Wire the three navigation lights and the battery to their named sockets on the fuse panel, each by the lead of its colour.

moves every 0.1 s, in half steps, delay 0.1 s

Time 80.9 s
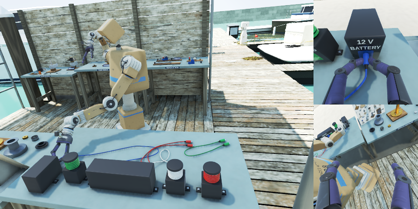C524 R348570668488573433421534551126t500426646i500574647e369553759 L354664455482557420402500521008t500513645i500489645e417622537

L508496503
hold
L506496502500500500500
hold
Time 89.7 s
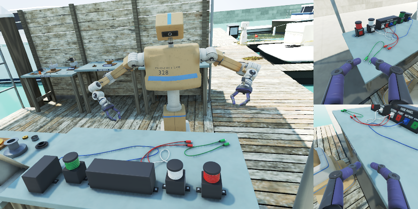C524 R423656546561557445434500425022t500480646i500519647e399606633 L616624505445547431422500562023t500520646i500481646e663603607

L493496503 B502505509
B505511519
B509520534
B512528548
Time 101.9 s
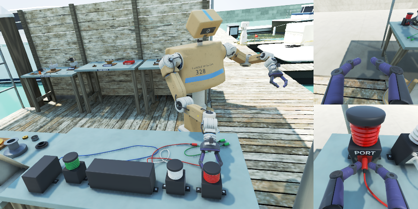C524 R549662414481557420403500523018t500480646i500515646e536625520 L705623557490547412401501512023t500520646i500481646e693603667

R500454544494484501500t500499500i500504500e444540536
R492458569492466501500t500501500e411560569
R485470585487452501500t500502500e385566602
R475480593483444500500e372554622
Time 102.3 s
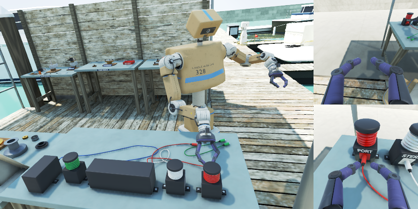C524 R548654426499552415400500501023t500479646i500519646e520636533 L705623557490547412401501512023t500520646i500481646e693603667

R469486594483442500500e371530621
R464494595488440499500e364500599
R464502595494438498500e355470568
R461510598498436499500e345446544
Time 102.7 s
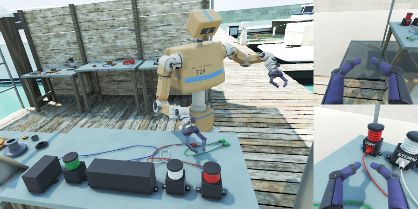C524 R541652446535544417408499461022t500480646i500519646e492638554 L705623557490547412401501512023t500520646i500481646e693603667

R463512596504436501500e356430525
R463512596509436504500
R463512592511438505500
R466514589512438511500
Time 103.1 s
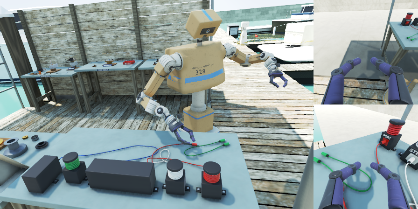C524 R533654467565548441434499425022t500480646i500519646e467623558 L705623557490547412401501512023t500520646i500481646e693603667

R471516585511440513500
R480522572509450511500
R491526557507462510500
R501522536505476506500
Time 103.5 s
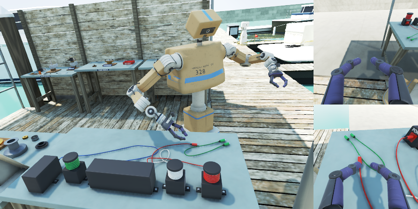C524 R529659483577557470464499407022t500480646i500519646e458612554 L705623557490547412401501512023t500520646i500481646e693603667

R508514513
R509506501502496501500
hold
R503500500
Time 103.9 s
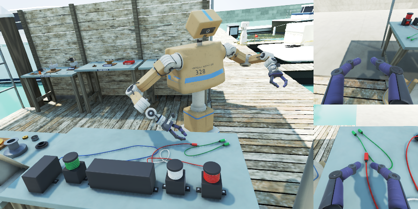C524 R530661485577558475469500405022t500480646i500519646e458612553 L705623557490547412401501512023t500520646i500481646e693603667

R503500500
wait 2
R514504495
R526512492
R534526490
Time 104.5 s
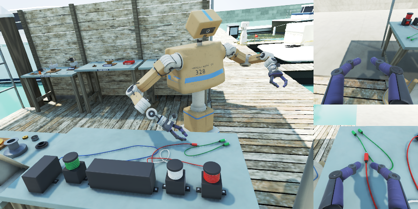C524 R532662484577558475469500405022t500480646i500519646e459613551 L705623557490547412401501512023t500520646i500481646e693603667

R535536489
R526538492
R515536496
R506524499
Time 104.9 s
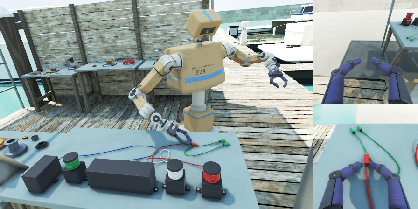C524 R537670482578558475469500405022t500480646i500519646e463617549 L705623557490547412401501512023t500520646i500481646e693603667

R504512498
R506504499
R511500498
R515500496
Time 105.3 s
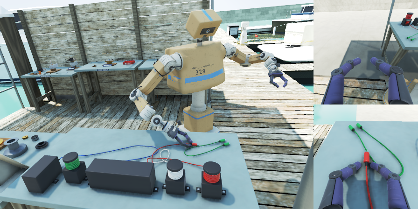C524 R538672482577558475469500405022t500480646i500519646e464618548 L705623557490547412401501512023t500520646i500481646e693603667

R519500494
R516500494t500499500
R512500497
R510502497
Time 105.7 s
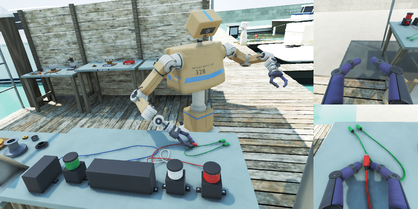C524 R540672481577558475469500405022t500480646i500519646e465619547 L705623557490547412401501512023t500520646i500481646e693603667

R506504499
hold
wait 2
Rt500504500i500496500
hold
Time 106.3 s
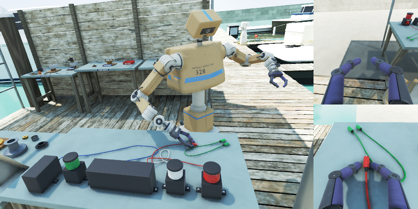C524 R541672481578558475469500405022t500480646i500519646e466619547 L705623557490547412401501512023t500520646i500481646e693603667

Ri500496500
Rt500505500i500495500
Rt500505500
Rt500505500i500495500
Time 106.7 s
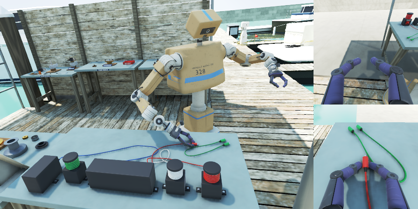C524 R541672481578558475469500405014t500483646i500514647e466619547 L705623557490547412401501512023t500520646i500481646e693603667

Rt500502500i500499500
Rt500514494i500481491
Rt500528485i500463476
Rt500537475i500453461
R501500498500502503500i500455464
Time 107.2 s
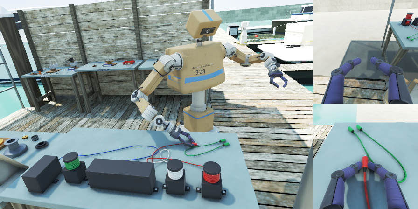C524 R541672481578558475469500405009t500485646i500510645e466620547 L705623557490547412401501512023t500520646i500481646e693603667

R497492498t500536476i500455464
R486480495499508502500t500535477
R465466490499518502500t500531482i500458470
R440460484500530500500t500526486i500465478
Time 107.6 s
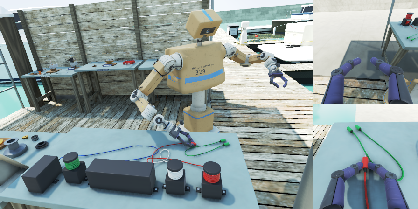C524 R538669480576559472465500406008t500486645i500511645e463618550 L705623557490547412401501512023t500520646i500481646e693603667

R417462475498544499500t500520491i500472485
R403466467498554499500t500522489i500469482
R395470464499560502500t500526486i500465478
R392476462499562502500t500530483i500461473
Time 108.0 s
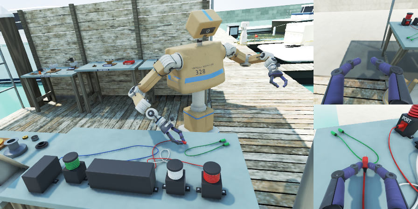C524 R519662474563558448436500423008t500485646i500511645e460616564 L705623557490547412401501512023t500520646i500481646e693603667

R392482459497562500500t500533480i500457468
R394486456498562499500t500536476i500454463
R393490453500562500500t500535477
R397494451499560502500
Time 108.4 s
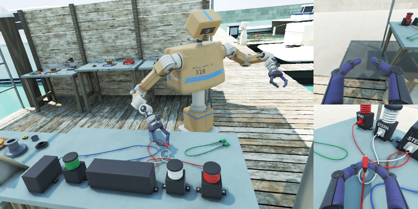C524 R495658465535558426409500457008t500486645i500511645e463619571 L705623557490547412401501512023t500520646i500481646e693603667

R397500445499562502500e523524485
R403506440499562502500e525528469
R414512435499560502500
R430518437500550500500
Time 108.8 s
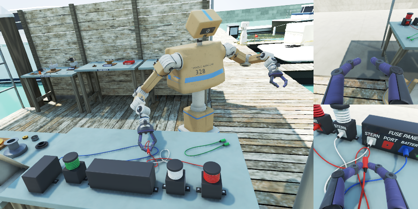C524 R472658453500557418400499500008t500486645i500511645e469625565 L705623557490547412401501512023t500520646i500481646e693603667

R454522444500532500500
R474520457499518502500
R490512476
R500504490
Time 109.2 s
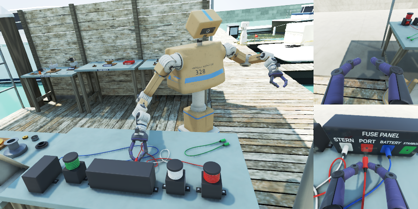C524 R462663443483557420402500521008t500486645i500511645e473628557 L705623557490547412401501512023t500520646i500481646e693603667

R505500496t500531481i500458470
Rt500526486i500464478
Rt500520490i500472484
Rt500517492i500476488
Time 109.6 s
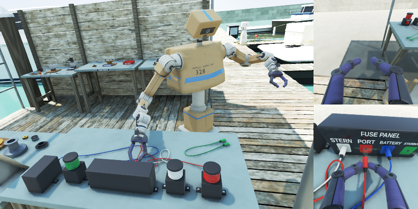C524 R462663442482557420402499521008t500486645i500511645e473628557 L705623557490547412401501512023t500520646i500481646e693603667

hold
hold
R501500491500502500500
R499502484503504500500
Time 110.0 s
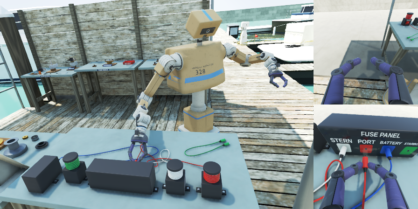C524 R462663442482557420402499521009t500486645i500511646e473628556 L705623557490547412401501512023t500520646i500481646e693603667

R498502479503504500500
R499500474503504500500
R499500477
R499498484500502500500
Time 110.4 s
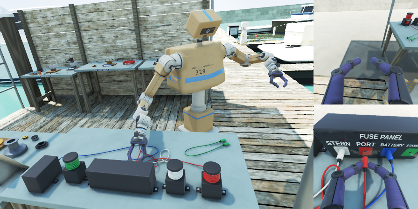C524 R461664437480558421403500524009t500486645i500511646e474628550 L705623557490547412401501512023t500520646i500481646e693603667

R501498488
R501498488
R499498487
R499498487
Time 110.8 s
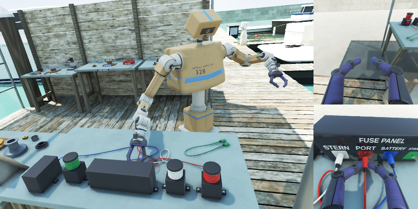C524 R460664435480558421403500525009t500486645i500511646e474627548 L705623557490547412401501512023t500520646i500481646e693603667

R500498483t500521490i500471484
R500498480t500525487i500466479
R498498479t500528484i500462475
R496496475t500531482i500459471
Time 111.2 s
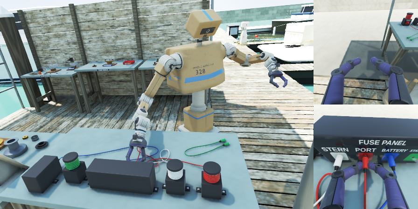C524 R460664434480559422403500524008t500486645i500511645e474627546 L705623557490547412401501512023t500520646i500481646e693603667

R497496473t500534479i500455466e495488476
Rt500535478i500454463
R498496482t500534478
hold
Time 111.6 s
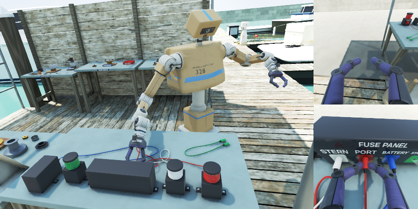C524 R460664432480559422403499524007t500487645i500511645e474626544 L705623557490547412401501512023t500520646i500481646e693603667

hold
R500496490
R501496498
R503496502
R505496504
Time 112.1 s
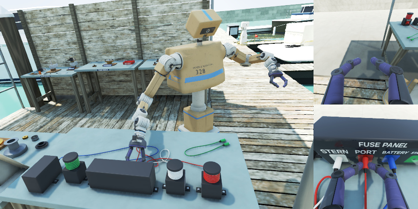C524 R460664432480559421403500524007t500487645i500511645e474626546 L705623557490547412401501512023t500520646i500481646e693603667

hold
R503496502500500500500
Rt500530482i500458470
Rt500528484i500461473
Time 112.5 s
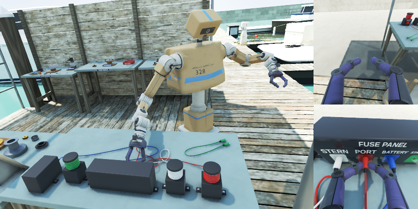C524 R460664433480558421403500524008t500487645i500511645e474626546 L705623557490547412401501512023t500520646i500481646e693603667

R504496501t500523488i500467480
R504496498t500509497i500487495
R502496497t500499500i500501500
Rt500497500i500502500
Rt500497499i500503499
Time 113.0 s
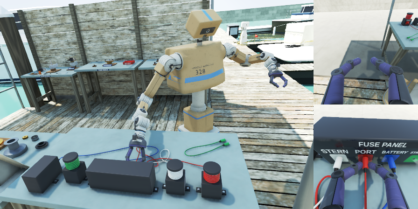C524 R460663432480558421403500525013t500484645i500513646e474626546 L705623557490547412401501512023t500520646i500481646e693603667

R504492501
R507482507500498500500
R513466519500494500500i500503501
R528456533500484500500t500499501i500503501
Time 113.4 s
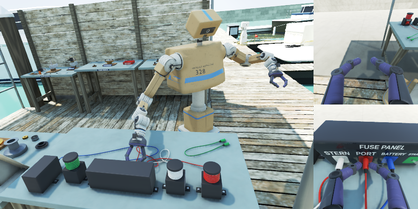C524 R461660434482558421403500523016t500482645i500515645e473626548 L705623557490547412401501512023t500520646i500481646e693603667

R556456545500468500500i500503501e476488537
R580466553500452500500t500498501i500503501e469482539
R597478553500442500500
R603490545501438498500
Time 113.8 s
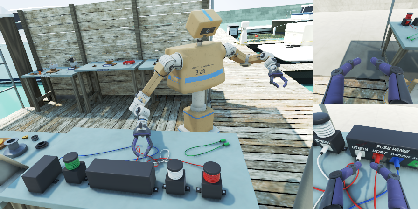C524 R476652445506558419400499492021t500481646i500519646e468624556 L705623557490547412401501512023t500520646i500481646e693603667

R606496537501438498500
R610500532501438498500
R611502531501438498500
R611502528501438498500
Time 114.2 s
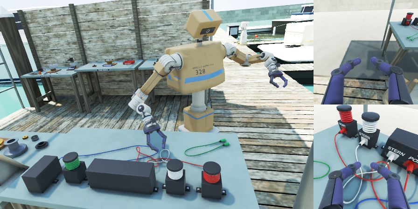C524 R500652452540558429413500450022t500480646i500519647e465620555 L705623557490547412401501512023t500520646i500481646e693603667

R609504527501438498500
R613504525500438497500
R616506524498436499500
R616506524500436500500
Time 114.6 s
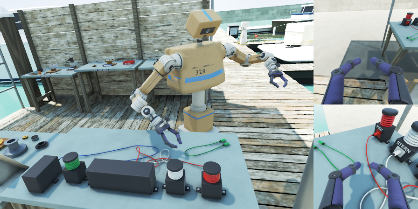C524 R523653458567557453443500418022t500480646i500519647e464617543 L705623557490547412401501512023t500520646i500481646e693603667

R614508523500438500500
R612508522501438498500
R615510521501438498500
R614512520500440500500e568466391
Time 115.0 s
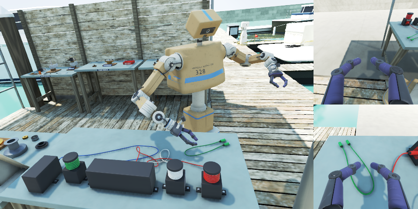C524 R547656464581557487483501401022t500480646i500519647e473613523 L705623557490547412401501512023t500520646i500481646e693603667

R614514520498440499500e584456390
R603516518500444500500e599450397
R587516516500456500500e598456418
R567516514499470502500e579466446
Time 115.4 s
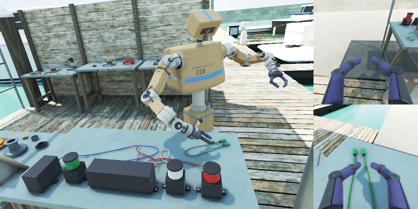C524 R568659469581556519522500402022t500480646i500519647e492604503 L706623557490547412401501512023t500520646i500481646e693603667

R540512509499484502500e547480472
R521508505499494502500e521490488
hold
hold
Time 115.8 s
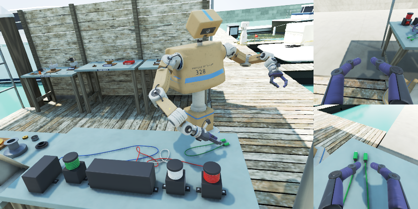C524 R574661470579556524529500404022t500480646i500519647e499602499 L705623557490547412401501512023t500520646i500481646e693603667

R503500502
R503500502
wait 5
R501500506
hold
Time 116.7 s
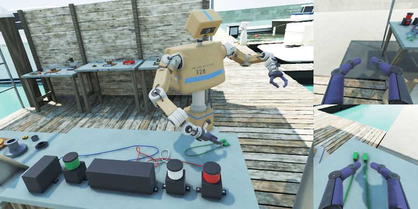C524 R574661470579557524529500404022t500480646i500519647e498602500 L705623557490547412401501512023t500520646i500481646e693603667

R500498503
hold
hold
R512502504
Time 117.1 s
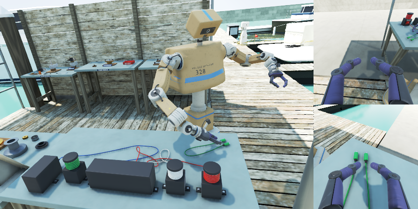C524 R574661470579557524529500404022t500480646i500519647e498602500 L705623557490547412401501512023t500520646i500481646e693603667

R524506508
R533512512
R539518514500498500500
R541528512
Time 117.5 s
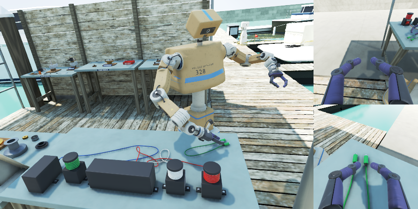C524 R580664472579556525530500405022t500480646i500519647e502604500 L705623557490547412401501512023t500520646i500481646e693603667

R535534510
R524534508
R514530505499500502500
R506520502
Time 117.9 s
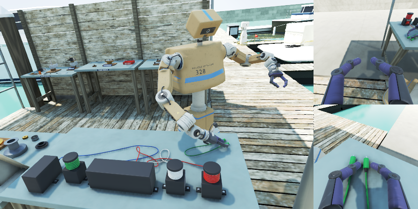C524 R585671474579557525530500405022t500480646i500519647e508607500 L705623557490547412401501512023t500520646i500481646e693603667

R503510502
hold
hold
R502502501t500504500i500495500
hold
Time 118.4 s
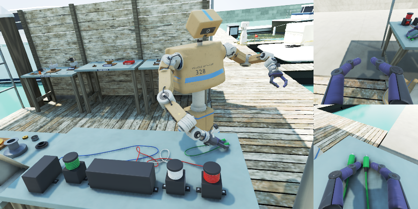C524 R585672474579557525530500405022t500480646i500519647e509607500 L705623557490547412401501512023t500520646i500481646e693603667

Ri500495500
Rt500505500i500495500
Ri500495500
Rt500505500i500494500
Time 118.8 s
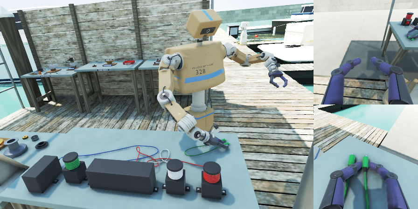C524 R585672474579557525530500405013t500483646i500514647e509607500 L705623557490547412401501512023t500520646i500481646e693603667

Rt500507497i500489495
Rt500521489i500470482
Rt500533479i500456466
Rt500537476i500454462
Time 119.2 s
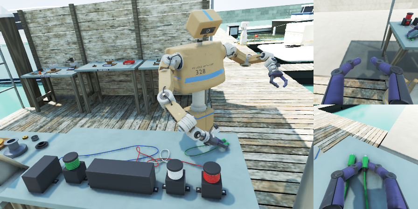C524 R585672474579557525530500405008t500485645i500510646e510607500 L705623557490547412401501512023t500520646i500481646e693603667

R499498502
R494490501502502501500t500535477
R481480499504508498500t500533480i500456466
R460468498505516496500t500528485i500462474
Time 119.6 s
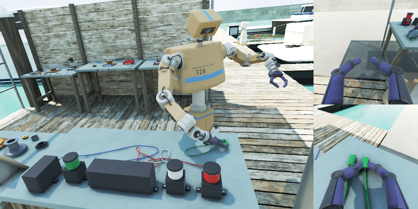C524 R583670473579556524528501404008t500486645i500511646e506607501 L706623557490547412401501512023t500520646i500481646e693603667

R429464496511532495500t500522489i500468481
R407466489515548493500i500469482
R388470484516558494500t500526486i500464477
R382474479515560496500t500529483i500460472
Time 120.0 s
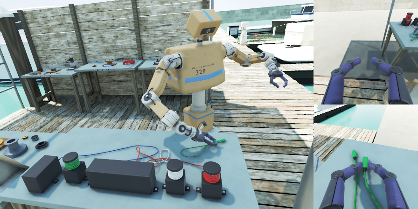C524 R564663470585553502497510401008t500486645i500511646e480611515 L705623557490547412401501512023t500520646i500481646e693603667

R382478476514560498500t500532480i500457467
R380482475513558499500t500535477i500454462e408464579
R380486475512556501500
R382490476510552503500
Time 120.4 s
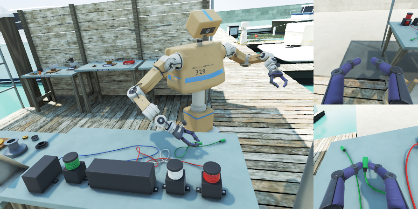C524 R539659465580554472457518412008t500486645i500511646e460604532 L705623557490547412401501512023t500520646i500481646e693603667

R380492478509552504500t500534478
R378492481506550505500
R377494483505550506500
R377496486504548508500
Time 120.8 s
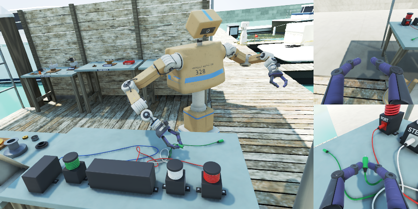C524 R513658460564558450428521433008t500486645i500511646e452600546 L705623557490547412401501512023t500520646i500481646e693603667

R376498487503548510500e494512563
R376498487501546508500e506528556
R377500490500546510500e512534548
R377502493500544510500e518538540
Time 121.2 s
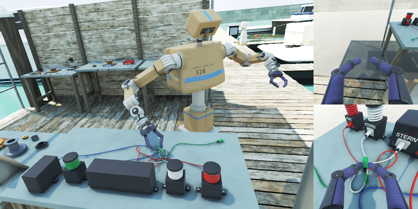C524 R485657457540562433409516461008t500486645i500511646e452604558 L705623557490547412401501512023t500520646i500481646e693603667

R376504494499544512500e517532532
R377504496497544510500e511520525
R377506496495542511500e509512519
R379508494493542513500e509512511
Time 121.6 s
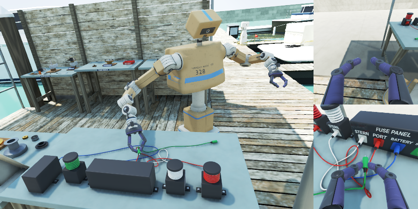C524 R458657455514562423401509490008t500486645i500511646e455608564 L705623557490547412401501512023t500520646i500481646e693603667

R383512492493540513500e510516503
R385516489491538513500e511520491
R404518483490532510500e512518479
R430522477494522508500
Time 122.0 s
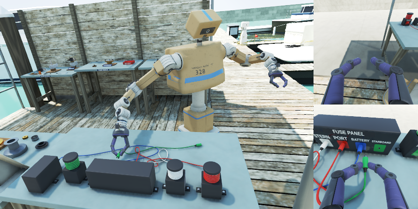C524 R433660452488557419401502515008t500486645i500511646e457611563 L705623557490547412401501512023t500520646i500481646e693603667

R464520479496512505500
R485512487
R498504496t500532480i500456465
R503502500502502501500t500527485i500461474
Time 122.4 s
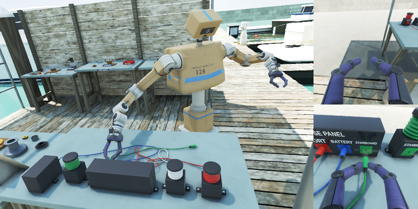C524 R428662449483555418402500520008t500486645i500511646e458613559 L705623557490547412401501512023t500520646i500481646e693603667

Rt500522489i500468481
R504498498t500516493i500476487
R504498498
hold
